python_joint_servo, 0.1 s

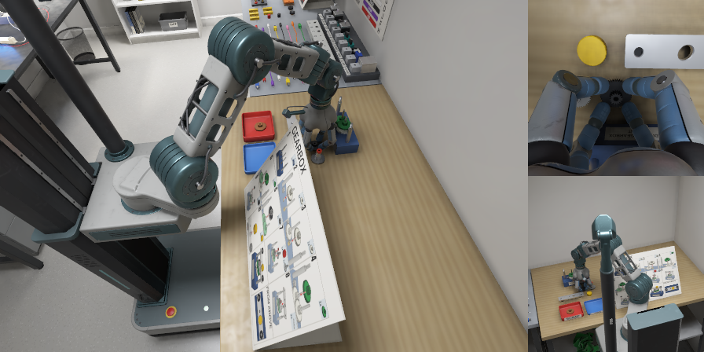R joints 26 -61 36 93 0 52 -11, 562 170 871, 0 0 -100, 70 71 0, 32, tips 0 -26 157, 25 0 157, 0 25 157, -25 0 157. Torso joints 580. Base. Camera 372 -467 1553, 1 61 -80, 99 -9 -5
arm.servo_j([0.456, -1.060, 0.625, 1.619, 0.002, 0.901, -0.186])
arm.gripper.move(0.032)
arm.move_thumb(0.000, -0.026, 0.157)
arm.move_index(0.025, 0.000, 0.157)
arm.move_middle(0.000, 0.025, 0.157)
arm.move_ring(-0.025, 0.000, 0.157)
torso.move(0.580)
base.move(0.000, 0.000, 0.000)

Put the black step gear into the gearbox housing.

arm.servo_j([0.456, -1.060, 0.626, 1.620, 0.001, 0.898, -0.186])
arm.gripper.move(0.026)
arm.move_thumb(0.000, -0.021, 0.157)
arm.move_index(0.021, 0.000, 0.157)
arm.move_middle(0.000, 0.021, 0.157)
arm.move_ring(-0.021, 0.000, 0.157)
